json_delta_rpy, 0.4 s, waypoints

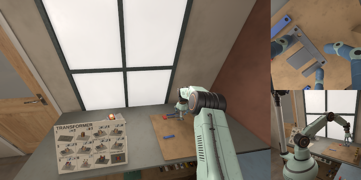R 582 -303 94, -4 -21 -98, -92 -37 12, 70, tips 0 -54 146, 21 13 143, -38 33 146. Base. Camera 57 198 734, 84 -11 -53, -13 -99 0

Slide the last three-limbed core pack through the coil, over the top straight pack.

{"arm": {"position": {"x": 31.1, "y": 146.4, "z": 21.6}, "rotation": {"roll": 0.8, "pitch": -0.4, "yaw": 9.7}, "grip": 0.39, "thumb": {"thumb_x": 0.0, "thumb_y": 15.8, "thumb_z": -1.1}, "index": {"index_x": -0.3, "index_y": -0.1, "index_z": -0.1}, "middle": {"middle_x": 14.9, "middle_y": -19.5, "middle_z": -4.0}}}
